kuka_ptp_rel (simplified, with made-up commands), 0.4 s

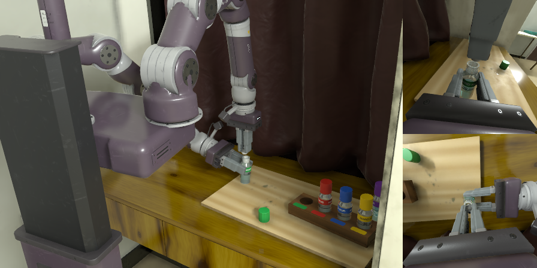R joints 3 43 30 96 1 12 3, 414 -208 137, -2 0 -100, 12 99 0, 12. L joints -26 96 31 25 -80 -68 -151, 415 -208 68, -12 -96 -26, -99 12 0, 33. Torso joints 827. Base. Camera -734 -704 770, 79 44 -42, 46 -88 -6

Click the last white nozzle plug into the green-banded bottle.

R: PTP_REL {A1 -0.07, A2 -0.10, A3 0.05, A4 0.12, A5 -0.09, A6 -0.09, A7 0.15}
R: GRIP(8.9)
L: PTP_REL {A1 0.08, A2 -0.26, A3 0.33, A4 0.18, A5 -0.02, A6 -0.19, A7 -0.20}
L: GRIP(48.2)
